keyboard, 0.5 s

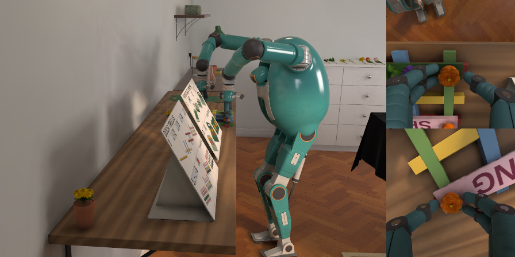R 53 538 2441, 0 100 1, -50 0 -86, 37, tips 0 -28 145, 12 27 147, -12 27 146. L 180 539 2151, -1 100 0, -14 0 -99, 38, tips 0 29 145, 12 -27 146, -12 -27 146. Base. Camera 582, 0 27 96, 100 -1 0

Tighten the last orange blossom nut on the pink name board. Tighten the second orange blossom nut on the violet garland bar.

R> d2 f1 s2 e1 x14 thumb 0 4 0 index 0 -10 0 middle 0 -10 0 L> a1 f1 w2 e1 x12 thumb 0 -5 0 index 0 7 0 middle 0 8 0
